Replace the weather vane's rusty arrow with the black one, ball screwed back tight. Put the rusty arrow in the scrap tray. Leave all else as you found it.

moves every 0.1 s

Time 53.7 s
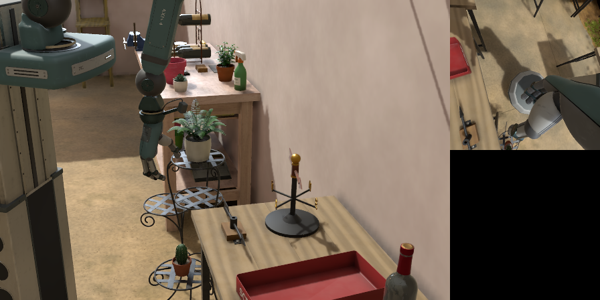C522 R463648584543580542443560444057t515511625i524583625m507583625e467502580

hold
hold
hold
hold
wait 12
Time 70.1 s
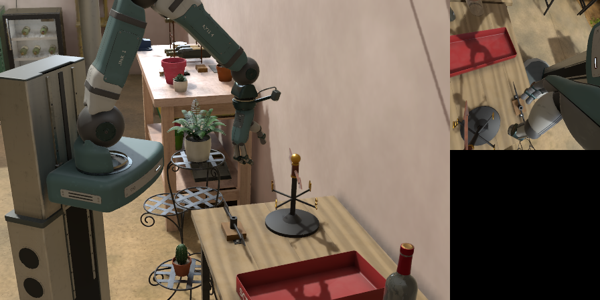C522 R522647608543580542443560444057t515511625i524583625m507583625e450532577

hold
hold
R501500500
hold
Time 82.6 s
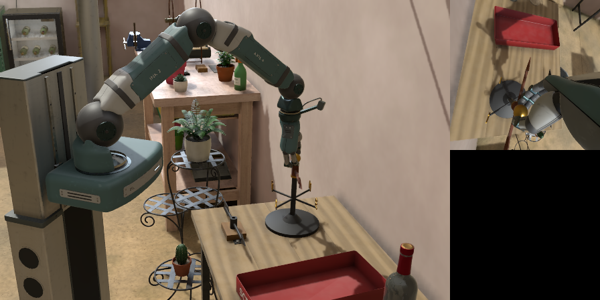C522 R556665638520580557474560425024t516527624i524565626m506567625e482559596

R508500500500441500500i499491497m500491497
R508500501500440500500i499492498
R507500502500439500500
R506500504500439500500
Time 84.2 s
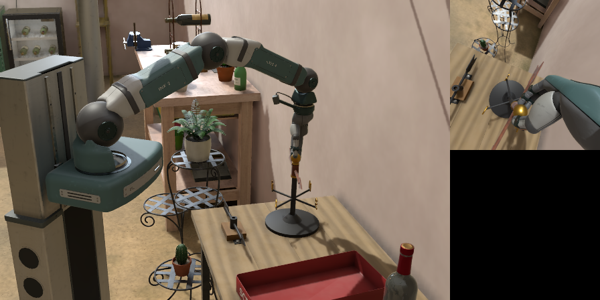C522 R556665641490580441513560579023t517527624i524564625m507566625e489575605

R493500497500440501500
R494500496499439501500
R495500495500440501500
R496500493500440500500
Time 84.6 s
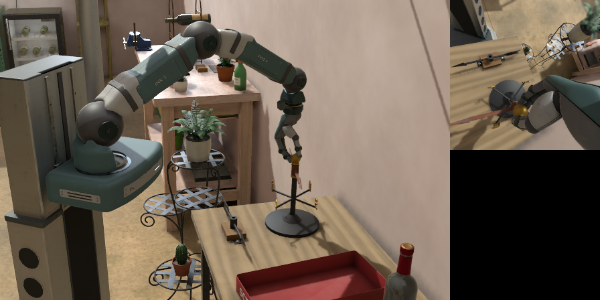C522 R555665640543580458443560555023t517527624i524564625m507566625e484568605

R497500493500440500500
R499500492500441501500t498517495
R500500492499443501500
R501500493500449500500
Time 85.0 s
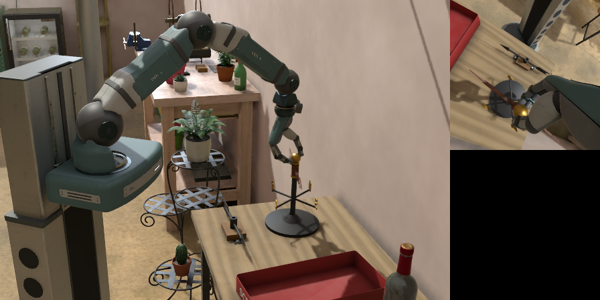C522 R555664639560580504420560494023t516527624i524564625m506567625e481561601

R501500496500468500500
R501500499500487500500
hold
hold
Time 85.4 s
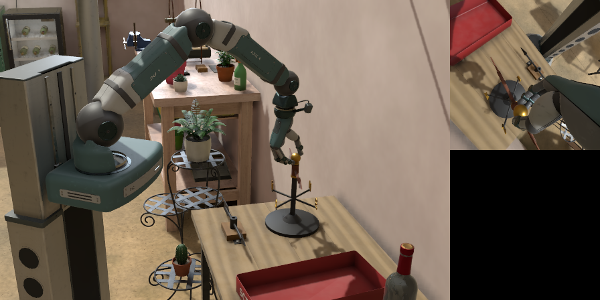C522 R555664639556580521425560472023t516527624i524564625m506567625e481560600

R500500500500502500500t499513497i499494499m500493498
R500500500500503500500t500504499i500498499m500498499
R500500500500503500500t500499500i500501500m500501500
R500500501500507500500t500497500i500503500m500503500
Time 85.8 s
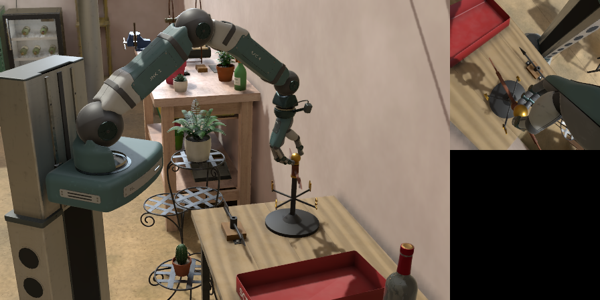C522 R555664639557580519424560474025t516526624i524565626m507567625e481560600

R500500503500523500500t500496500i500504500m500505500
R499500505500541500500m500503500
R500501507500554500500t500499500i500503500
R501500507500558500500i500503500
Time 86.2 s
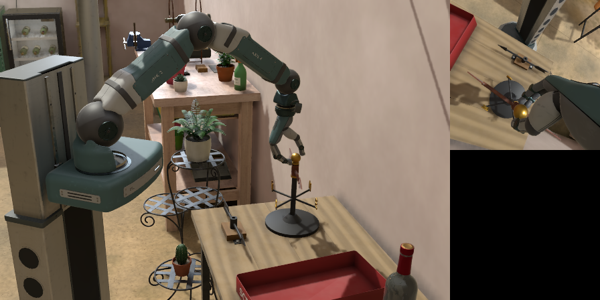C522 R555664640559580489421560514033t515522624i524569626m507571625e482563603

R503500506500559500500i500502500
R504500505500560499500
R505500504500560500500
R506500503500560500500
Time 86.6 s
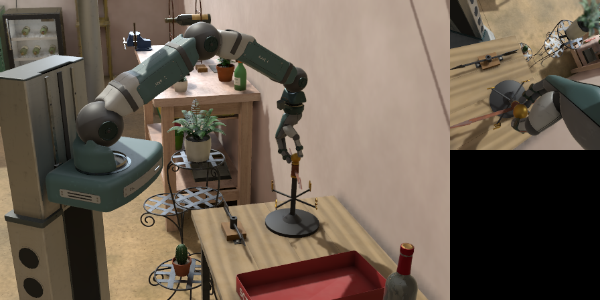C522 R555664640531580448458560568033t515523624i524571626m507571625e486570605

R507500502500560500500
R508500501500560499500
R507500499500560499500
R507500497500560500500
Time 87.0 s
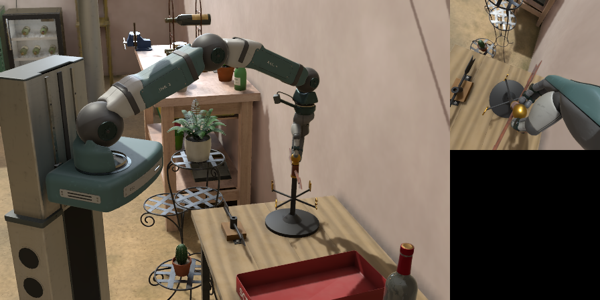C522 R556664641481580443524560576033t515523624i524571626m507571625e490577605

R506500495500560500500
R505500495500560499500
R504499494500560499500
R502499494500559500500
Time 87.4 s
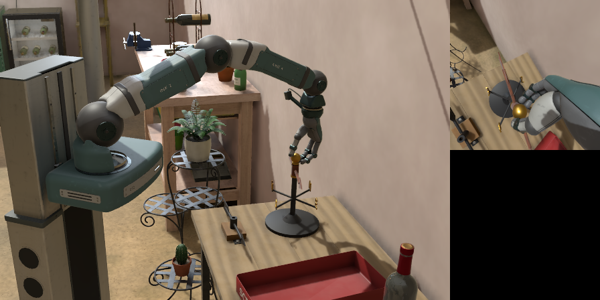C522 R557665640445580476573560532033t515523624i524571626m507571625e492576601

R501500493500560500500
R500500493500560500500
R498500493500559500500
R496500493500560500500
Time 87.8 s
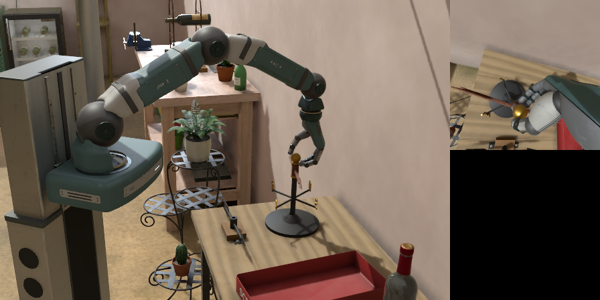C522 R557665639445580526572560466033t515523624i524571626m507571625e490570597

R495499494500560500500
R494499495500560500500
R494500497500560500500
R493500498500560500500
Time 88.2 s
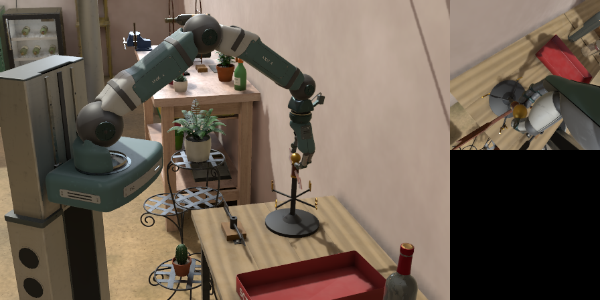C522 R556664638484580558521560423033t515523624i524571626m507571625e485562595

R493500500500560500500
R493500502500559500500
R493500503500557500500
R494500503500551501500
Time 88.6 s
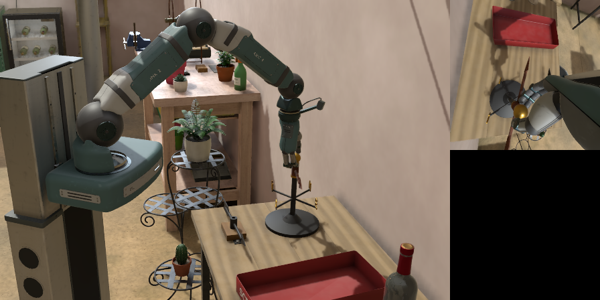C522 R555665638532580551458560433033t515523624i524571626m507571625e482559597

R497500502500533501500
hold
R500500500500502500500
hold
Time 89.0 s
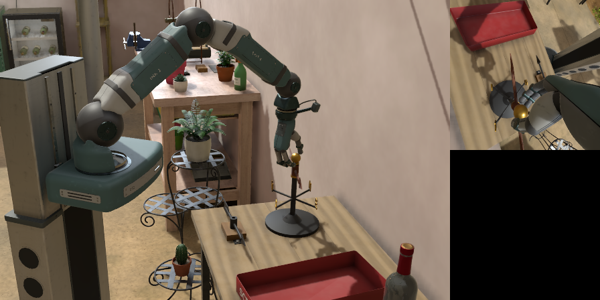C522 R555665639545580539440560448033t515523624i524571626m507571625e481559598

R500499500
hold
hold
R500500499500498500500t500505500i500494500m500495500
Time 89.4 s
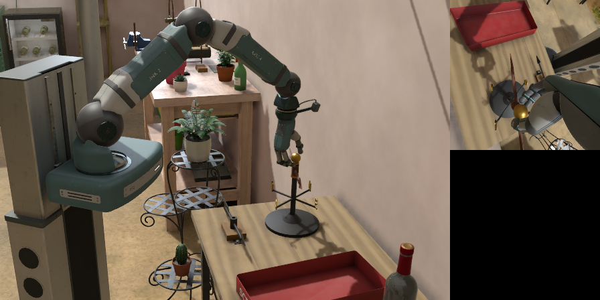C522 R555664639545580539440560448033t515523624i524571626m507571625e481559598

R500500499500497500500
R500500499500497500500t500505500i500494500m500495500
R500500499500494500500t500499500i500494500m500499500
R502500498500478500500i500493500
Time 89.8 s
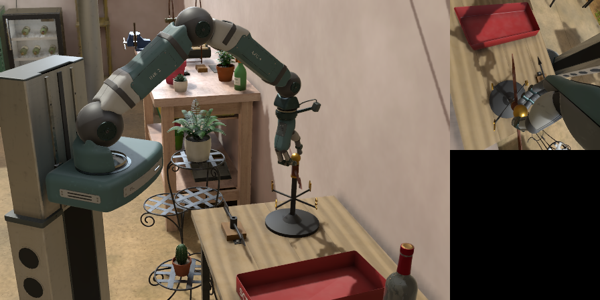C522 R555664638543580542443560444026t516525625i524565626m507567626e481559598

R505500497500461500500t500507499i499497499m500497499
R507500497500448500500t500514497i498495498m500494498
R508500499500443500500m500495498
R508500500500440500500t500513497i499494498m500494498
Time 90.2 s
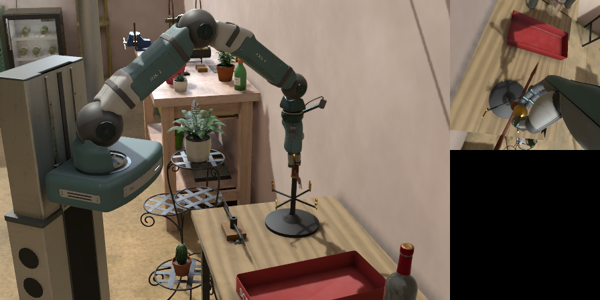C522 R556665638507580559489560421024t516526625i524564626m506567625e484560596

R508500501501440500500t500515496m500493497
R507500503501440499500t501516495i499493497m500492497
R506500504501440499500t501518495i499492497m500491497
R505500505501439499500
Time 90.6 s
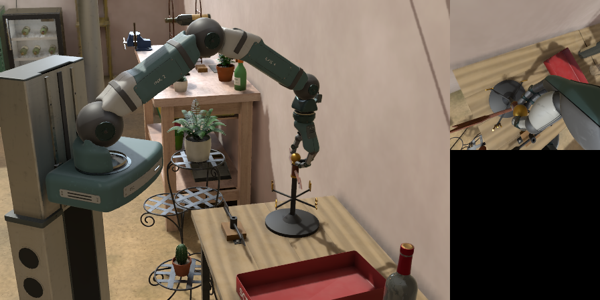C522 R557664639460580545552560440024t516526624i524564625m506567625e488566596

R504500506500439500500
R503500507500440500500
R501500507501441500500
R499500507501440499500
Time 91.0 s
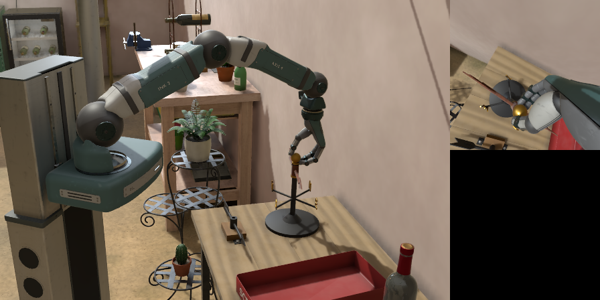C522 R557664640439579499579561501024t517526624i524564625m507566625e492574599

R498500507501440500500
R496500506500439500500t498518495
R495500505500440500500
R494500504500440500500
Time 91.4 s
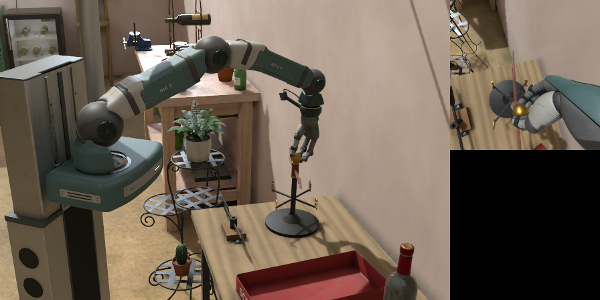C522 R557664641461580454551560561024t517526624i524564625m507566625e491577603

R493500502500440500500
R493500500500439500500
R493500499500440500500
R493500497500440501500
